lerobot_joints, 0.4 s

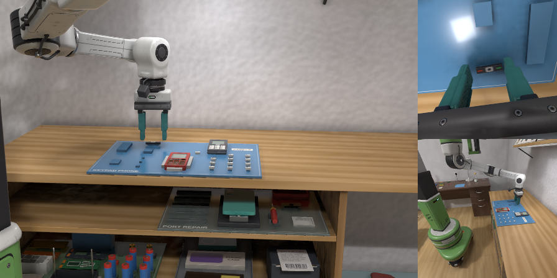R joints -62 71 96 80 -72 -82 -40, 818 156 37, -1 0 -100, -36 93 0, 48. Torso joints 446. Base. Camera -453 -466 366, 91 33 -23, 34 -94 1
{"j1.pos": -62.4, "j2.pos": 70.9, "j3.pos": 95.6, "j4.pos": 79.6, "j5.pos": -72.4, "j6.pos": -81.8, "j7.pos": -40.3, "grip.pos": 51, "t1.pos": 445.7, "forward.pos": 0.0, "left.pos": 0.0, "turn_left.pos": 0.0}

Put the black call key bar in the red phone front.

{"j1.pos": -62.0, "j2.pos": 69.9, "j3.pos": 95.8, "j4.pos": 77.6, "j5.pos": -71.5, "j6.pos": -80.8, "j7.pos": -39.4, "grip.pos": 51, "t1.pos": 445.8, "forward.pos": 0.0, "left.pos": 0.0, "turn_left.pos": 0.0}
